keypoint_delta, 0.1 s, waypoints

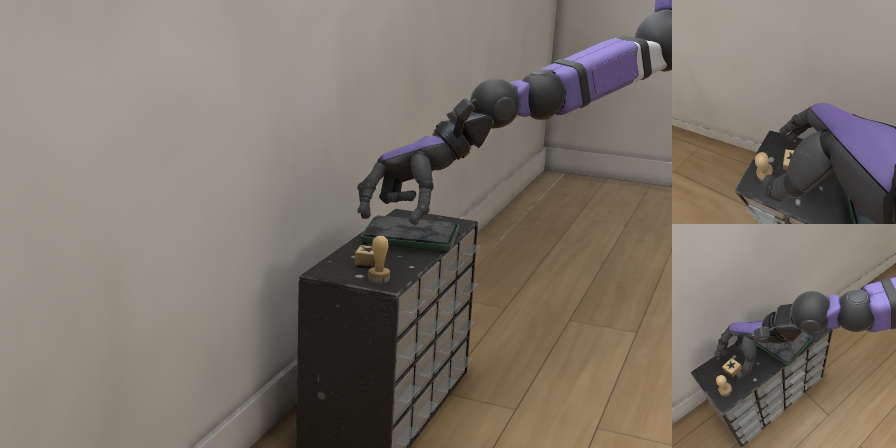R 92 436 1420, -24 79 -56, -91 1 40, 64, tips 15 8 122, 24 87 123, 6 87 123, -9 31 78, -19 32 71. Camera 831, 1 31 95, 100 -3 0

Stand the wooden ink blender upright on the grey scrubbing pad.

R497501498497499503504498497t500501500i500500500m500500500r500500500l501501500
